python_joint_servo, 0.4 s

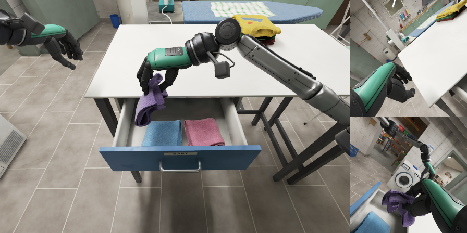R joints 69 31 -59 95 106 -58 -43, 479 64 993, -1 41 -91, -1 91 42, 7, tips 17 33 125, 23 56 126, 4 55 124, -12 50 120, -27 51 109. L joints 85 73 -71 104 74 -50 24, 588 299 1014, 19 -11 -97, -96 20 -21, 22, tips 15 -28 125, 21 -65 125, 4 -66 125, -13 -66 122, -27 -69 109. Torso joints 237. Base. Head 0 42. Camera 140 0 1285, 65 0 -76, 0 -100 0
right.servo_j([1.213, 0.549, -1.024, 1.661, 1.846, -1.005, -0.755])
right.gripper.move(0.007)
right.move_thumb(0.017, 0.033, 0.125)
right.move_index(0.023, 0.056, 0.126)
right.move_middle(0.004, 0.055, 0.124)
right.move_ring(-0.012, 0.050, 0.120)
right.move_little(-0.027, 0.051, 0.109)
left.servo_j([1.483, 1.282, -1.244, 1.820, 1.292, -0.864, 0.411])
left.gripper.move(0.022)
left.move_thumb(0.015, -0.028, 0.125)
left.move_index(0.021, -0.065, 0.125)
left.move_middle(0.004, -0.066, 0.125)
left.move_ring(-0.013, -0.066, 0.122)
left.move_little(-0.027, -0.069, 0.109)
torso.move(0.237)
base.move(0.000, 0.000, 0.000)
head.move(-0.002, 0.734)

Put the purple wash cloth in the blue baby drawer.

right.servo_j([1.147, 0.515, -1.075, 1.631, 1.774, -0.961, -0.794])
right.gripper.move(0.000)
right.move_thumb(0.020, 0.075, 0.103)
right.move_index(0.019, 0.034, 0.115)
right.move_middle(0.005, 0.045, 0.120)
right.move_ring(-0.011, 0.049, 0.120)
left.move_little(-0.027, -0.068, 0.109)
